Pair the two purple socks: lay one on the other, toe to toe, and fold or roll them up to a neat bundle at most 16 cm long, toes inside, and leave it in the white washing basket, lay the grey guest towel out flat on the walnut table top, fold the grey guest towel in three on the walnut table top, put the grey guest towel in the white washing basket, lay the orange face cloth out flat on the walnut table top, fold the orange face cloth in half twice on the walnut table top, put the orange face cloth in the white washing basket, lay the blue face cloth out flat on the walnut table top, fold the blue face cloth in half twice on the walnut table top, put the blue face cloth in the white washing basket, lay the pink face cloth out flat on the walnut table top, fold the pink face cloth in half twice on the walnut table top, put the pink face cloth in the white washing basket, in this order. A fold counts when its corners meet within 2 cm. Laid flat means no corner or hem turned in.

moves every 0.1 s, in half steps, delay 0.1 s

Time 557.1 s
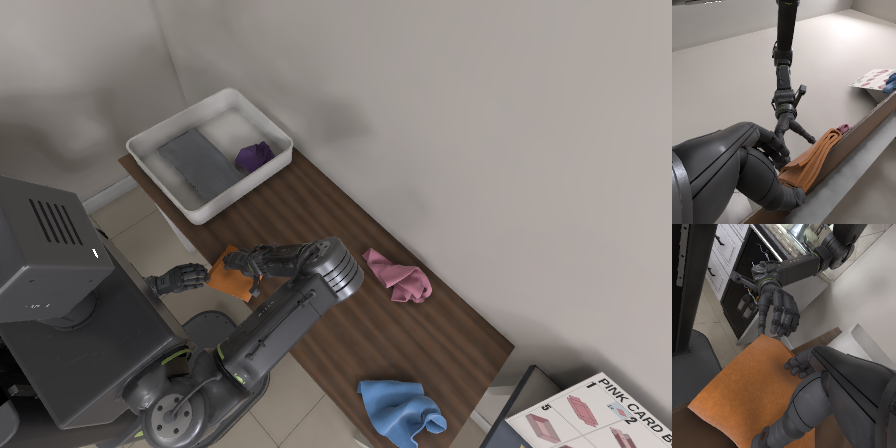C563 R463752329501600500407501536081t514489603i518590604m503590604r490591601l477584588e518647297 L436755322583550525452587485042t513488605i518434606m503433606r489433602l477431592e346708349

Rt499504501i500499500m500500501
Rt499509502i500494502m500498501r500495501l500497501
Rt499514502i500490502m500495501r500494501
Rt500518503i499488503m500494501
Ri499490502m500494501
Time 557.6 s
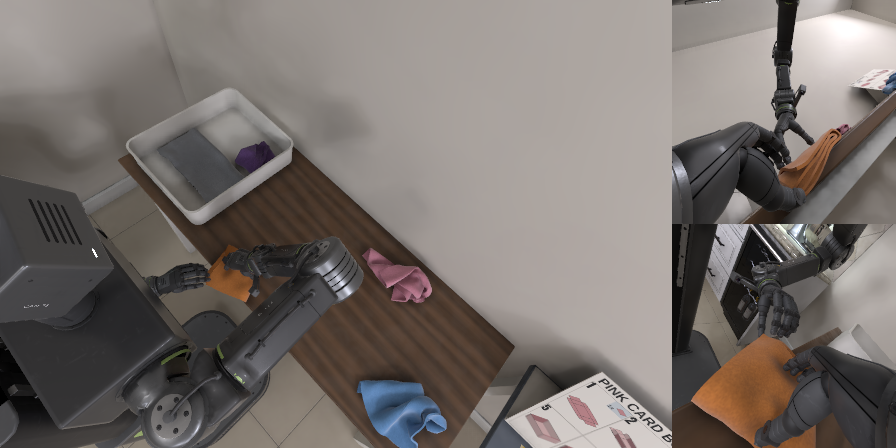C563 R463752329501600500407501536069t513503606i518583606m503586605r490582602l477580589e518647297 L436755322583550525452587485042t513488605i518434606m503433606r489433602l477431592e346708349

Rt500505501i500494501r500497500l500499501
Rt500498499i500497500m500498500
Ri500499500
Rt500496499
Rr499498500l500499500
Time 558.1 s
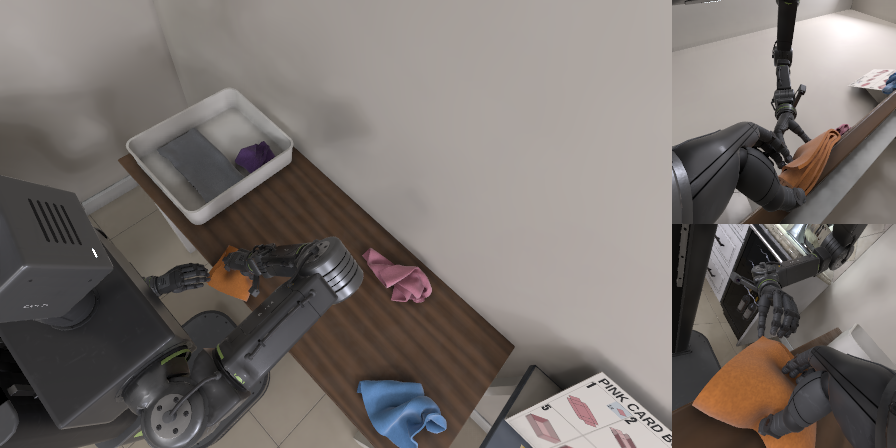C563 R463752329501600500407501536065t513505606i517580606m503584605r490579602l477579590e518647297 L436755322583550525452587485042t513488605i518434606m503433606r489433602l477431592e346708349

Rt500497500
Rt500497499r500498500
Rt500497499i500500499
hold
Ri500499500r500499500l500499501
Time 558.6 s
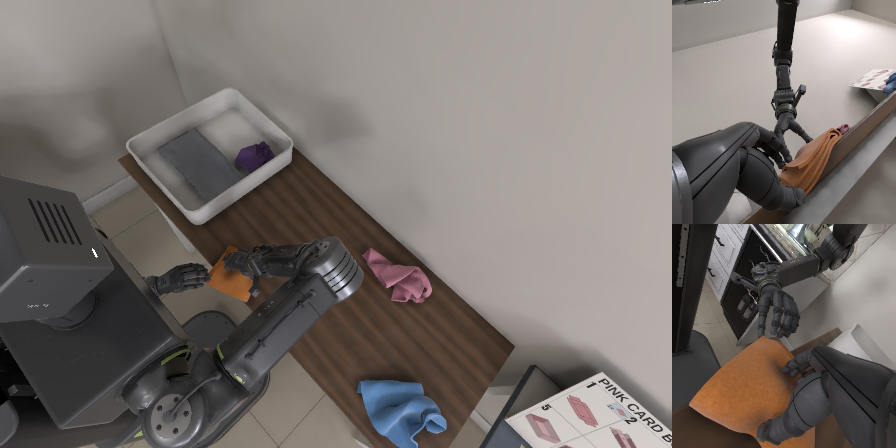C563 R463752329501600500407501536069t513501605i517581605m503584605r490578602l477579590e518647297 L436755322583550525452587485042t513488605i518434606m503433606r489433602l477431592e346708349

Rm500498500r500498500
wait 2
R500500497 Lt500501500i500499500m500499500r500499500l500499500
R500498497t500498500i500501500m500499500r500502500l500502499 L501502498t500503500i500498500m500498500r500497500l500498500
R500496497t500495500i500503500m500501500r500507500l500506497 L501504498501500498500i500497500m500497500r500497500l500497500
R500494497m500500501 L504506498502500497500
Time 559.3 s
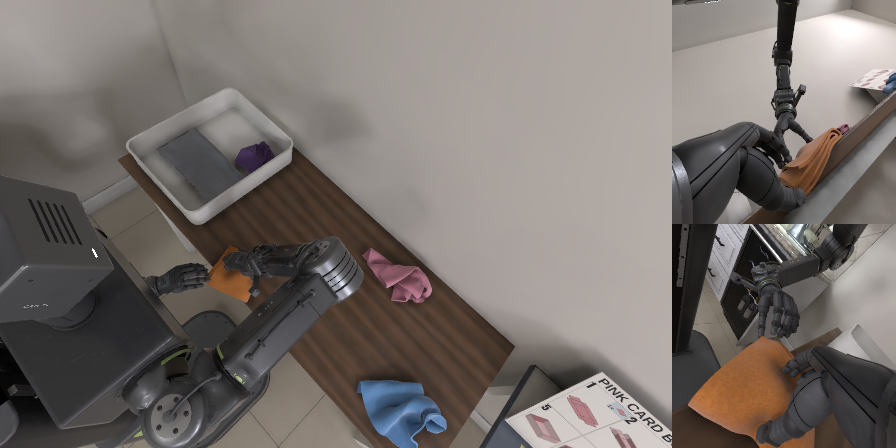C563 R463752329501600500407501536071t513499605i517581606m503584605r490578602l477578591e518647297 L436755322583550525452587485045t512489605i518432606m503432606r489432602l477430592e346708349

R500490497t500495500i500505500m500501501r500507500 L507506498t500503500i500496500m500497500r500497500l500497500
R500486497l499505498 L508506499502500497500i500498500
R498484499i500503499m500501500 L508506499t500504500i500496500m500496500r500496500l500497500
R498482499 L508506499500500497500i500498500
R500480497i500499500 L508504499t500503500i500497500m500497500r500497500l501498500
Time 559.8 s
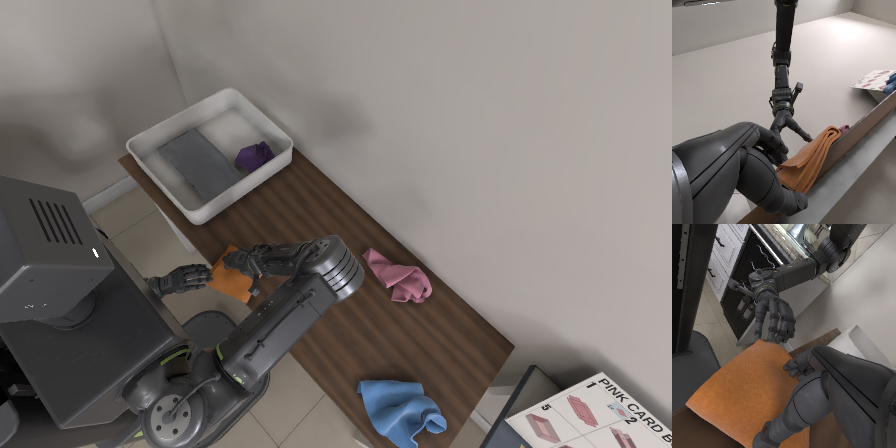C563 R463749329502600500407502536080t512493604i518586605m503586606r490586602l477584588e518644297 L437757322584548526454588487054t512493605i518427606m503427606r489427602l476425592e348710348

R504478495t500501501i500498501r500499500 L510504500t500503500i500497500m500497500r500497500l501498499
R513474490500506503500t500501500m500499500 L512504501t500503500
R523468483502512504500t500502500i500498500m500498500r500498500l500499501 L514504501t500503500i500498500m500498500r500498500l500497499
R538464473502520507500t500503501i500498500m501500500 L517504500
R548464466504524508500t500507502i500497501m500499500r500498500l500498501 L517502500t500502500i500498500m500498500r500498500l499496499
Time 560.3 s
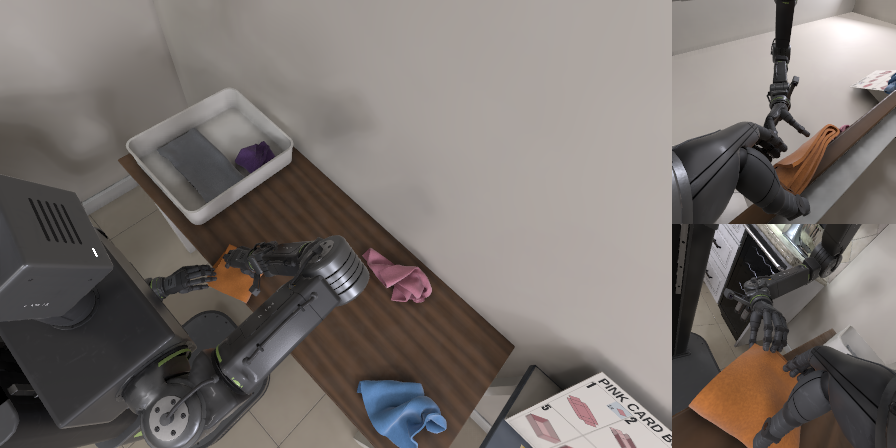C563 R466743327500600501409499542076t512495605i517583606m503585605r490584602l477584588e522639291 L440758323584547526455588486062t512498605i518424606m503424606r489423603l477423591e349711347

R555466464504526508500t500501500i500499500m500497500r500498500 L519502502
R554468465506524509500t500499500i500499500m500499500r500498500 L518500503
R547472471506518509500t500503501i500496500m500499500 L518500503
R541478476504514508500t500501499i500503499m500497500r500498500l500499501 L518500503t500499500i500501500m500501500r500501500l500499500
R537482481504510508500 L520498503t500496500
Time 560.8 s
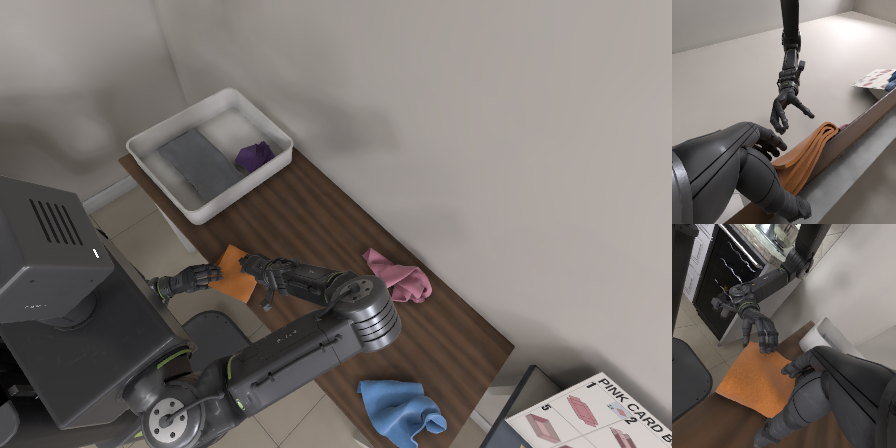C563 R477736321494600505417492556069t513499606i517577607m503583605r490582602l476582589e534638272 L444758324584547526455588486064t512499605i518422606m503422606r489422603l477422591e352713347

R535486484504508508500m500497500r500498500l500498501 L522498504t500499500l500501500
R531488486506506509500t500500499 L522496504t500498500i500501500m500501500l500501500
R530490487507506508500t500501500m500498500r500499500 L519498504t501493500i499504500m500503499r500506500l500505501
R528490489507506508500m500499500r500499500 L515496504t501500500i500499500m500500499r500503500l500502501
R524492491505504506500t500504501i500506499r500499500l500499500 L509496502t500495500i500502500m500502500r500505500l500504501
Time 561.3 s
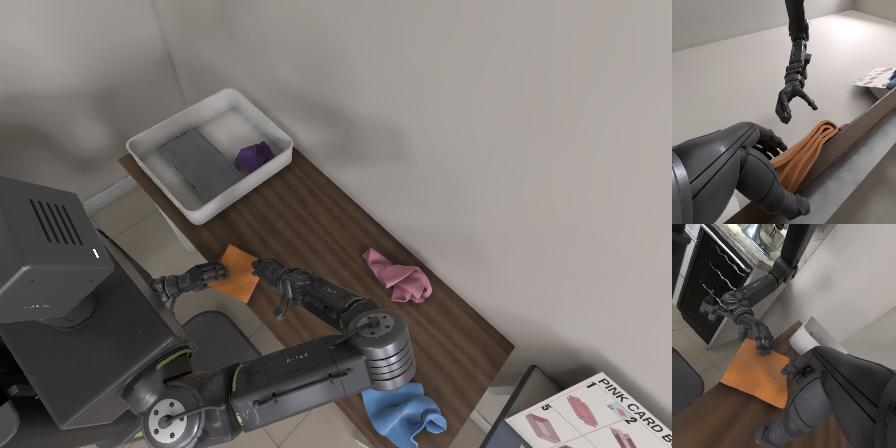C563 R484733318488599510421485560067t513500605i517579607m504579605r490580602l476580590e538639260 L449758325584547526455588486056t513494605i518425606m503425605r489426603l477425591e354714348

R522494491504504505500t500501500m500499500 L504494501t500501500m500502501r500500499l500500501
R518496493502502504500i500502499r500499500 L500494500t500498500i500501500m500501501r500502500l500502500
R516498495503502502500i500498500 L498492499t500493500i500503500m500503500r500503500l500503500
R515498496503502502500i500497500 L497492498t500497500i500504500m500505500
R511498496i500497500
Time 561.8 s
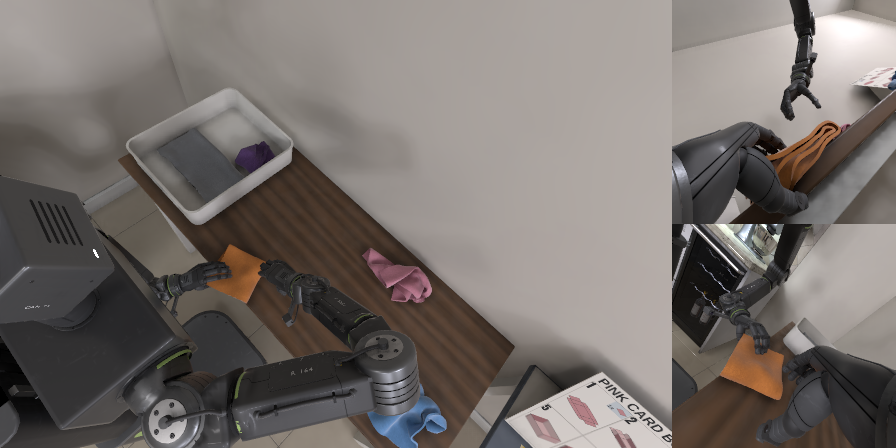C563 R489732317484598513424480561066t513501605i517581606m504578605r490578602l477579590e540640254 L450756325584547526455588486048t513489605i518428606m503428605r489430602l477429592e353714348

L498496499i500500499m500501500r500502500l500501500
R501500498i500497500 Lt500495499i500502499m500501499r500503500l500503500
Rt500504500i500501500m500499500 Lt500500499i500502500m500501500r501500500l500499500
Rt500500499i500501500m500500499 L498498499t500501500m500501500r500499500l500499500
R498498499t500502500m500499500
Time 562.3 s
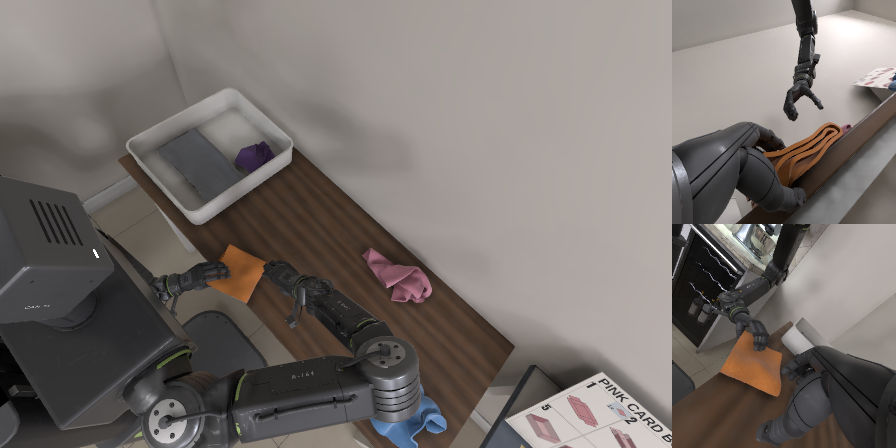C563 R490732316484598513424479561064t513502604i517580606m504577605r490578602l477579590e540641254 L450756325584547526455588486046t513490604i518431605m503431605r489431602l477430592e353713348

Rt500498500i500498499m500501500l501498501
hold
hold
Rl500501500 L496498499r500502500l500502500
L494498498t500495500i500503500m500502500r500506500l500506500
L490496497t500498500i500502500r500502500l500501500
